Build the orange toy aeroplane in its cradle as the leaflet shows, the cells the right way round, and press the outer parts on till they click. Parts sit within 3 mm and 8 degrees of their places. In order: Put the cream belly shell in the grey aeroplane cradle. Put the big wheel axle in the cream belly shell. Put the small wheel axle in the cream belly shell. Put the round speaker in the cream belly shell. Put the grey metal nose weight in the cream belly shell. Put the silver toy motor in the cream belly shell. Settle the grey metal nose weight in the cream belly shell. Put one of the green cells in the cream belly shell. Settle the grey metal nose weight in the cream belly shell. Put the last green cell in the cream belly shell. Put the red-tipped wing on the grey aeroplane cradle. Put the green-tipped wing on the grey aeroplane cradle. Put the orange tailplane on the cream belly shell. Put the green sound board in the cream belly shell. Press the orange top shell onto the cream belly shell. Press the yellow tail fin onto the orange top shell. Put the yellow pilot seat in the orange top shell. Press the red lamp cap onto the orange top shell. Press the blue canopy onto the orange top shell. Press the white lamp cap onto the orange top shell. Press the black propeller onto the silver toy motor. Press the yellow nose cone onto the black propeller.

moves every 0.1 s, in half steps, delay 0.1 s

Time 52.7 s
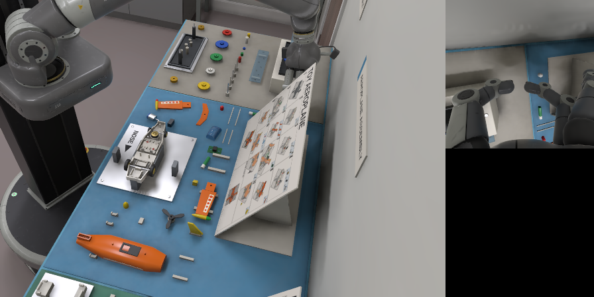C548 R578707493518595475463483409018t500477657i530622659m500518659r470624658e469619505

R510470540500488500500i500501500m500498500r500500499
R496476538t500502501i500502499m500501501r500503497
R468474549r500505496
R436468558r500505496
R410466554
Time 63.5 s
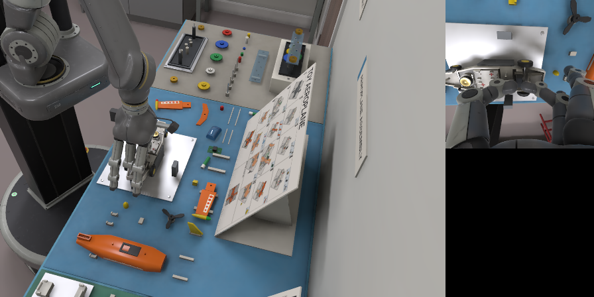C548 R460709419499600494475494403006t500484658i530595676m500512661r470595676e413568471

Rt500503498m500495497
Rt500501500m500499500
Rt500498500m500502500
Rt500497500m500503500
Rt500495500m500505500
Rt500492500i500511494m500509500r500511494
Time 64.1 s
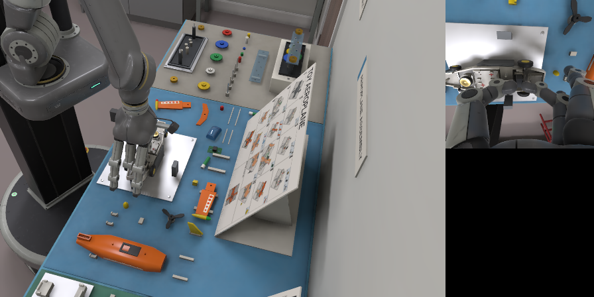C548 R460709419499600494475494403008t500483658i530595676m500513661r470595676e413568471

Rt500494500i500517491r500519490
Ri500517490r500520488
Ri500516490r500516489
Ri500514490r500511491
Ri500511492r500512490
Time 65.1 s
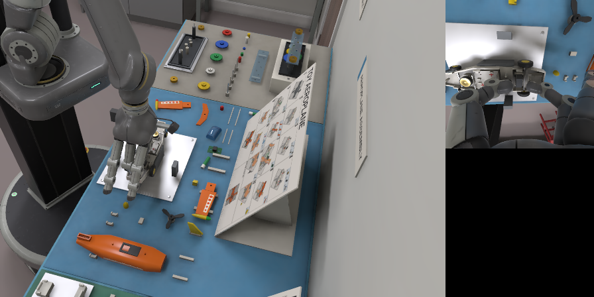C548 R460709419499600494475494403024t500475658i530624658m500522661r470624658e413568471

R500474507502490501500
R501480517503472502500
R501488532507448504500
R500492550508428505500
R501496558509414504500
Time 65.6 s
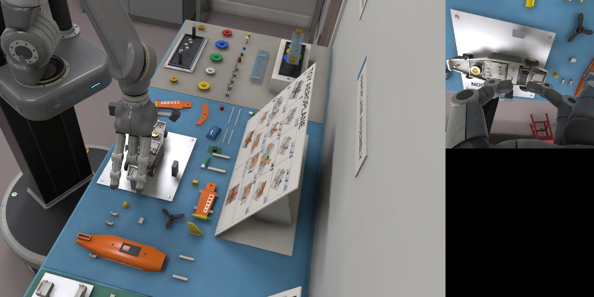C548 R460704423498600496496496400024t500475658i530625657m500522661r470625657e407566471

R502498559512408503500
R502500556513408502500
R501502553514408500500
R501504553516408498500
R501506553514408497500
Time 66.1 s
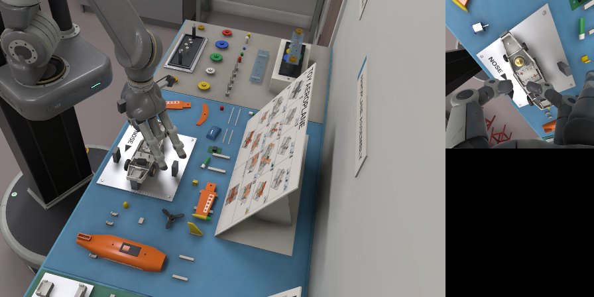C548 R460704440496600505580507440024t500475658i530625657m500522661r470625657e403565472

R502506552513408494500
R500506550516406494500
R500508550517408492500
R501512553517410489500
R500514555516408487500
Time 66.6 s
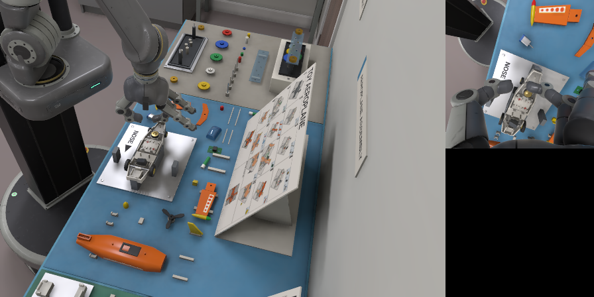C548 R461705453493599513598504518024t500475658i530625657m500522661r470625657e403565473

R499516557516408487500
R498520554516418487500
R498526547515432488500
R499528535511450490500
R499526523506472494500e524506506
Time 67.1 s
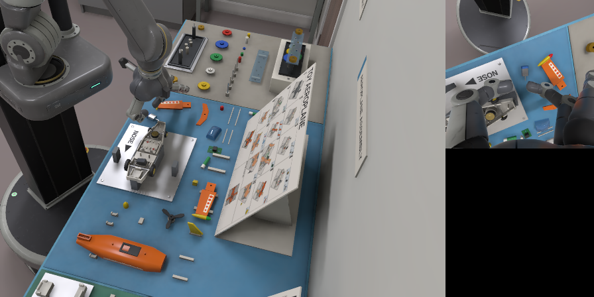C548 R460711468491597521554487583024t500475658i530625657m500522661r470625657e408566473

R497518512502488497500e517504506
R499506504501496498500e506500502
hold
hold
hold
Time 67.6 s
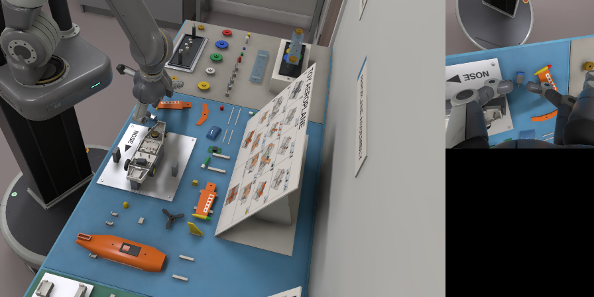C548 R460714472491597522542483589024t500475658i530625657m500522661r470625657e412567474

R502504501500512500500
R502510504501522498500
R499516504501516498500
R497520505500506500500
R498524506
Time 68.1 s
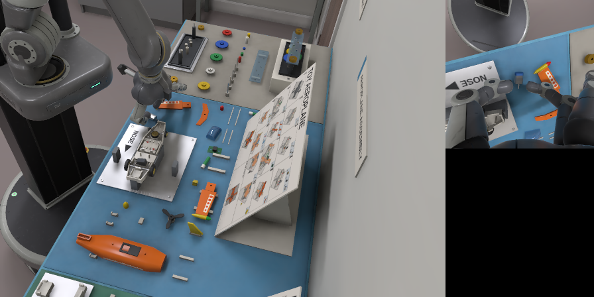C548 R460717472494597524551483584024t500475658i530625657m500522661r470625657e413567474

R498524506
R499520504
R501512503
R499506502
hold
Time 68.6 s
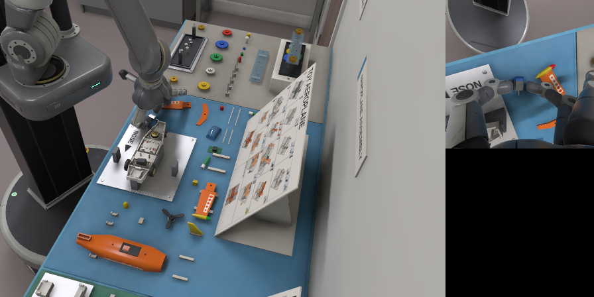C548 R460722474493597523551483584024t500475658i530625657m500522661r470625657e418569473

hold
Rt500505500m500494500
hold
Rt500505500
Rt500504500m500494499
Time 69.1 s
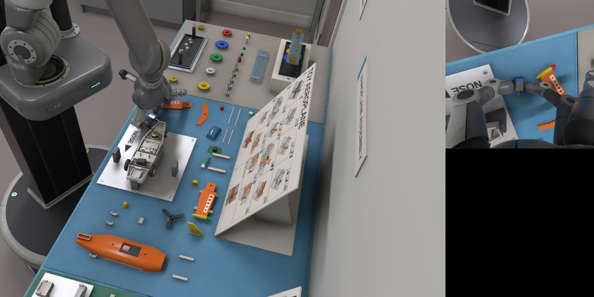C548 R460722474493597523551484584018t500478658i530625657m500519661r470625657e418569474

Rt500503500m500494499
Rt500504500
Rt500500499i500499501m500498499r500499501
Rt500503497i500495504m500494496r500495504
Rt500505496i500493506m500491494r500493506
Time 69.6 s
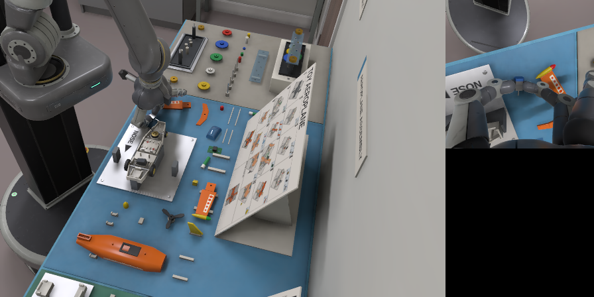C548 R460722474494597523551484584012t500480658i530624657m500515661r470624657e418569473

Ri500493506r500493506
R500494500t500507497i500492506m500490495r500492506
R500484500i500492506r500492506
R498464492500506500500i500492506r500492506
R499440480497518501500i500492505r500492505
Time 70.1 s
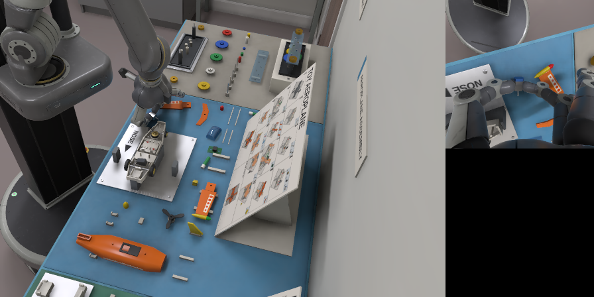C548 R460720474494597523552483584012t500479658i530613666m500515660r470613666e416569474

R498430456497534501500t500506497i500492505r500492505
R496436421496550499500t500507497i500492505r500493505
R497450398494562501500i500492505r500492504
R497464391496568502500i500493504r500495503
R498476386497570501500i500496502r500500499
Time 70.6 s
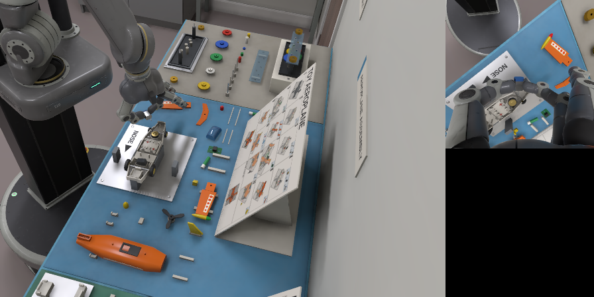C548 R460703455504598520583486555012t500480658i530602674m500515660r470602674e398564473

R494486384498568499500r500498501
R496494382501566498500i500498500r500498501
R497500384501564498500r500496502
R497508391501558498500i500497501
R495516406502546497500
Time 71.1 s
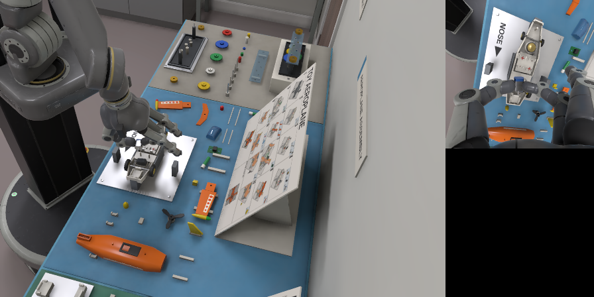C548 R459701423516597515599484495012t500480659i530597675m500515660r470599675e400565468

R497522431502532497500i500498501r500498501
R499524461499516497500e537512484
R499518483498506499500
Rt500506497m500491496
Rt500504497m500494497r500499500
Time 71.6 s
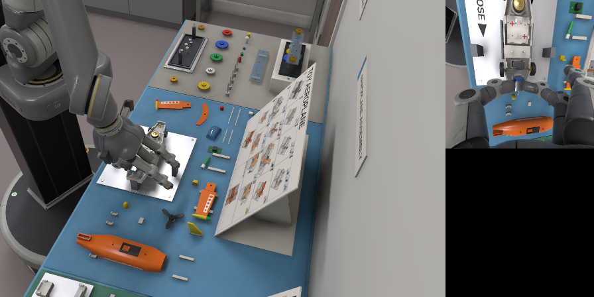C548 R459706410521597513595483474012t500480659i530595676m500515660r470596676e411568461

Rt500503498i500502499m500495498r500501499
Ri500504498r500503498
R500502500491498503500i500505497r500505497
R501504503475496512500i500505498r500505498
R501506506472496513500m500494497
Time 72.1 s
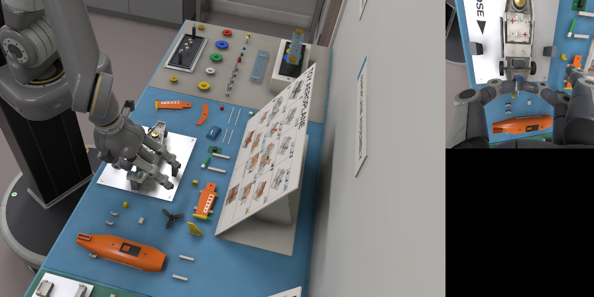C548 R458706409519598508596484476012t500480658i530599674m500515661r470599674e410568462

R503508502t500504498i500500501m500493497r500499500
R502508501t500505497i500496502m500492496r500497501
R501504503r500496502
R501500506r500496502
R501500503506500499500i500497501
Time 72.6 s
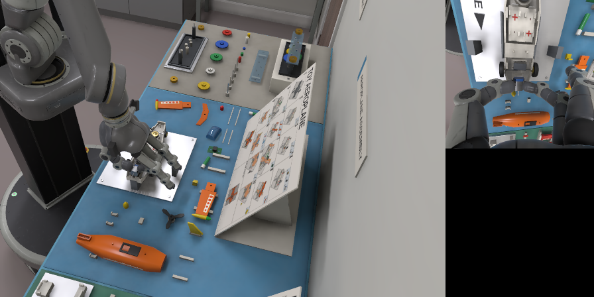C548 R459708410514599499597486479012t500480658i530598675m500515661r470599675e409567466

R498504499511500498500t500504498m500494497r500497501
R499506497515500495500t500503498i500501499m500495497r500501499
R499504497515500495500i500504498r500504498
R499504494515500495500i500505498r500506498
R499502494511500498500m500494497r500504498
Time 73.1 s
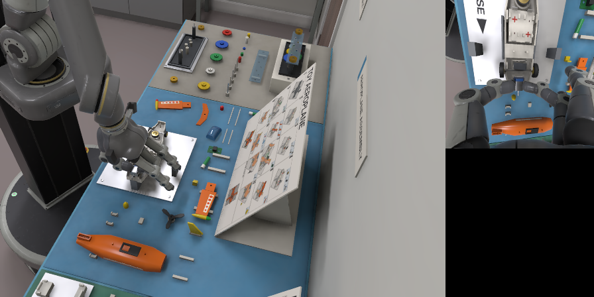C548 R459709410517598510596485477012t500480658i530598675m500515661r470598675e412568462

R499502497
Rt500504498i500499500r500498500
Ri500498501r500498501
Ri500498501
Ri500498501r500498501
hold
Rt500502499i500499500m500497499r500499500
Rt500499500i500501500m500499500r500501499
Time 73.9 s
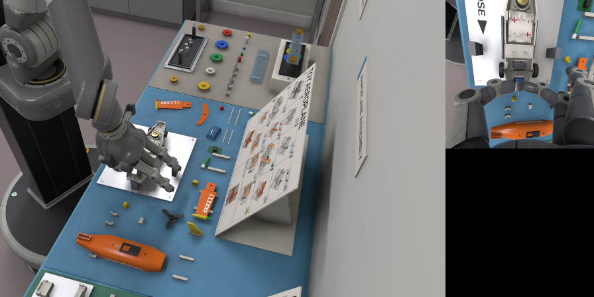C548 R459709410518598513596486477012t500480658i530597675m500515661r470597675e414569460

Rt500498500m500502500
Rt500497500m500503500
Rt500494500i500505497m500508500r500506498
Rt500497500i500514491r500516492
Ri500516490r500515491
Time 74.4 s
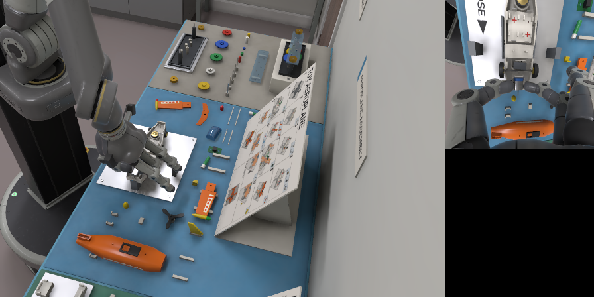C548 R459709410518598513596486477020t500476658i530601674m500519661r470602673e414569460

Ri500516489r500515489
Ri500513491r500511491
Ri500510492r500510492
Rm500499499
Rr500504497
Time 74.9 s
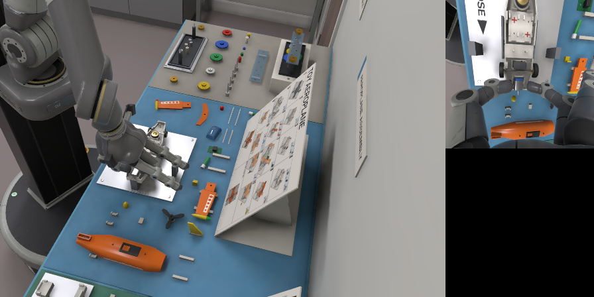C548 R459709410518598513596486477024t500475658i530622659m500523661r470622659e414569460

R500494500
R500484500i500501499
R499476502504500501500
R499474504512498500500
R503480509522498503500
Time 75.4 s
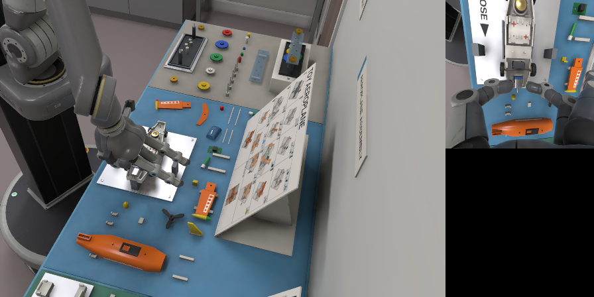C548 R459705410518597516596486476024t500475658i530625657m500522660r470625657e412569461

R508488517534498506500
R507496522539496506500
R507502522537496505500
R505504518529498502500
R505506515521500501500
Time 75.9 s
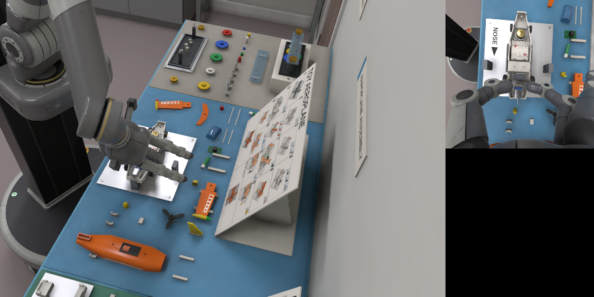C548 R460703416513589544597498477024t500475658i530625657m500522660r470625657e421574453

R503504509512500500500
hold
hold
hold
R499506502493500503500
R501510503488502507500
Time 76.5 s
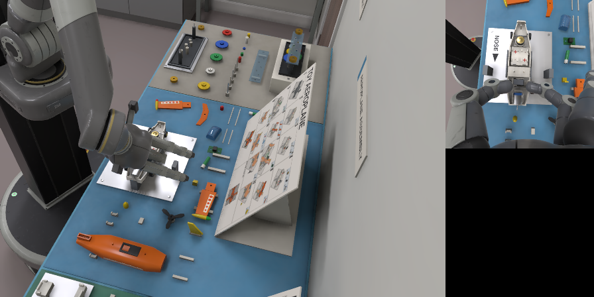C548 R461704417512586550597500477024t500475658i530625657m500522660r470625657e424576450

R499516504490502505500
R499520502493500503500
R499518497
R500514500497500501500
hold
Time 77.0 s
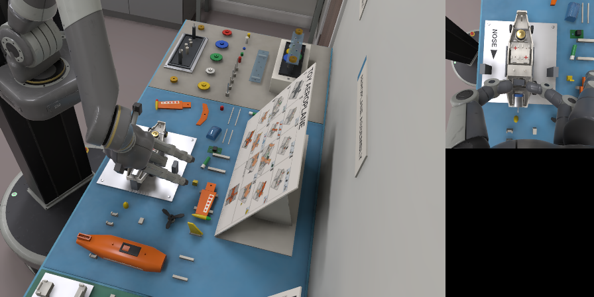C548 R461708418509589544597502476024t500475658i530625657m500522660r470625657e426576451

hold
R500500500
hold
Rt500505499m500496500
Rm500495500
Rt500505500
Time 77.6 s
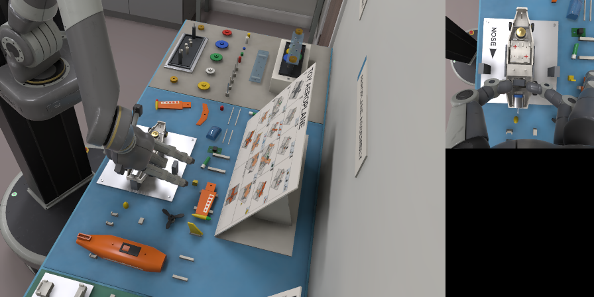C548 R461709418509590543597501476020t500477658i530625657m500520660r470625657e426576451

Rt500501500m500499500
Rt500501499i500499501m500497498r500499501
Rt500503497i500493506m500493496r500495504
Rt500505497m500490495r500491507
Rt500505497i500492506m500491496r500492507
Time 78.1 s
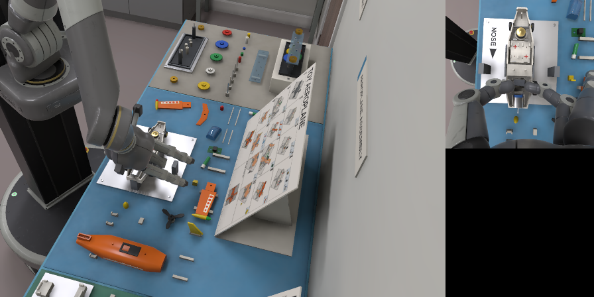C548 R461709418509590543597501476017t500478658i530622659m500518660r470622659e426576451

Rt500506497i500492506m500490496r500492506
R500498500i500492506r500492506
R500494500i500492505r500492506
R500490500i500492505r500497502
R500488500i500492505
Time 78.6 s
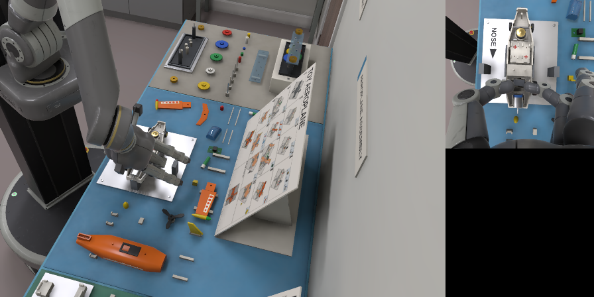C548 R461708418509590543597501476017t500478658i530610668m500518660r470607671e425576451

R501488503487500501500i500492505
R502488504475498505500i500492505r500499500
R501492506473498504500t500507496i500492504r500498501
R502498504479500503500r500497502
R500498500489500502500r500495503
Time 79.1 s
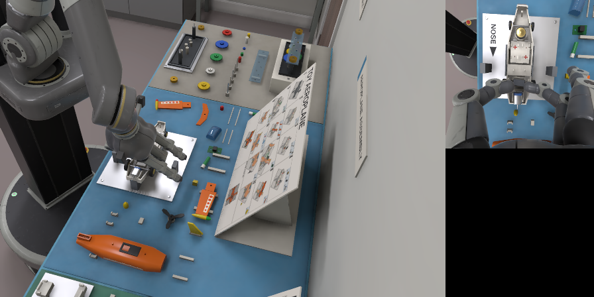C548 R461706418507595530597500477017t500478658i530599674m500518660r470606671e420572458

R500498500i500497501r500496502
R500500500497500501500
hold
Rr500497501
hold
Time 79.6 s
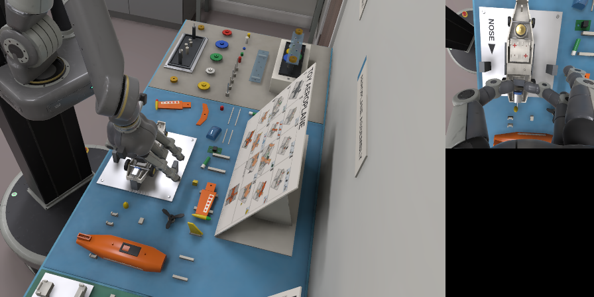C548 R461706418506597525597500476017t500478658i530594676m500518660r470602673e418570461

R500504500503498499500r500496502
R499508502504498501500r500496502
R500510500e517508497
R498510499e514506500
R500506500
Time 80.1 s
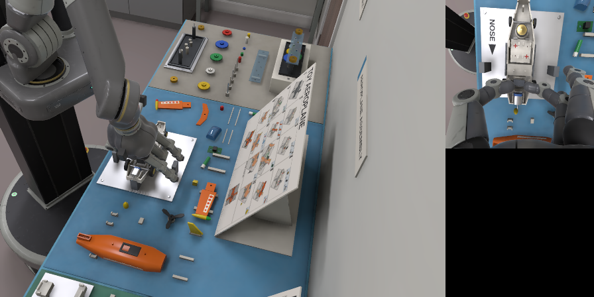C548 R461707419505596527597501477017t500478658i530594676m500518660r470596676e420571460

R501504498
R502502501
R501502503
hold
R499504502
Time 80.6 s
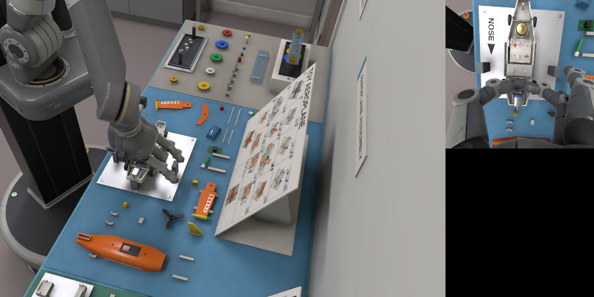C548 R461708419506596527597501477017t500478658i530594676m500518660r470596676e421572460

R499506502
R500508500
hold
R500506500
Rm500492497r500499500
